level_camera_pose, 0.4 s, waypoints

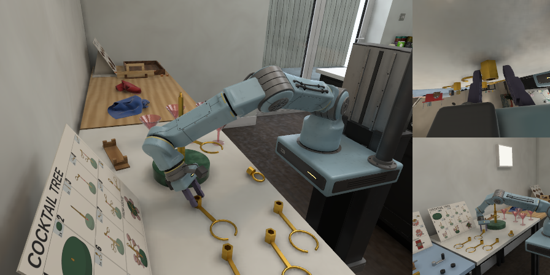R -19 500 616, 50 84 -23, 40 1 92, 36. Camera 524, 1 43 90, 100 -3 0
R495625404550584477540501592036

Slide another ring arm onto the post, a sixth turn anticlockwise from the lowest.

R496625404550584478540501592000
